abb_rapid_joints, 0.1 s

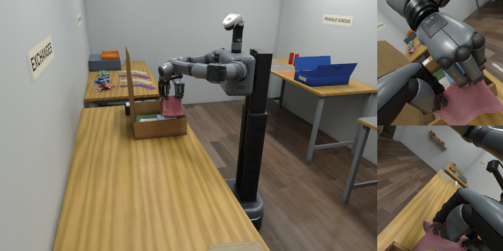R joints 57 49 -51 128 93 -60 -17, 403 71 286, -2 15 -99, -15 98 16, 2, tips 13 31 124, 24 47 124, 6 51 126, -13 50 122. L joints 79 76 -73 122 112 -50 -24, 494 85 286, -2 0 -100, -16 99 0, 2, tips 16 -34 124, 24 -52 125, 6 -53 126, -13 -47 121. Torso joints 722. Base. Camera 541 1792 860, -10 -91 -41, -99 10 1
T_ROB_R: MoveAbsJ [57.2,49.1,-51.2,127.7,92.7,-59.9,-17.3], vmax, fine, tool0;
T_ROB_R: g_MoveTo 1.8;
T_ROB_R: Set_thumb [12.8,30.8,123.8];
T_ROB_R: Set_index [23.5,47.5,123.9];
T_ROB_R: Set_middle [5.6,50.7,126.5];
T_ROB_R: Set_ring [-12.8,50.0,122.1];
T_ROB_L: MoveAbsJ [79.2,76.0,-73.0,122.3,111.9,-50.0,-23.5], vmax, fine, tool0;
T_ROB_L: g_MoveTo 1.8;
T_ROB_L: Set_thumb [16.3,-34.5,123.7];
T_ROB_L: Set_index [23.9,-52.2,125.4];
T_ROB_L: Set_middle [5.6,-53.4,126.0];
T_ROB_L: Set_ring [-12.6,-47.5,121.0];
Set_torso [721.8];
Set_base [0.0,0.0,0.0];

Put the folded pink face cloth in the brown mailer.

T_ROB_R: MoveAbsJ [53.2,54.3,-47.5,129.5,96.8,-59.8,-21.7], vmax, fine, tool0;
T_ROB_R: g_MoveTo 0.0;
T_ROB_R: Set_thumb [21.1,69.6,106.8];
T_ROB_R: Set_index [21.7,27.2,113.5];
T_ROB_R: Set_middle [5.6,36.5,118.8];
T_ROB_R: Set_ring [-13.0,47.3,120.4];
T_ROB_L: MoveAbsJ [81.2,70.1,-74.2,120.4,107.1,-50.3,-17.7], vmax, fine, tool0;
T_ROB_L: g_MoveTo 0.0;
T_ROB_L: Set_thumb [21.3,-70.6,106.4];
T_ROB_L: Set_index [21.9,-29.4,114.3];
T_ROB_L: Set_middle [5.6,-40.0,118.6];
T_ROB_L: Set_ring [-12.7,-47.3,121.0];
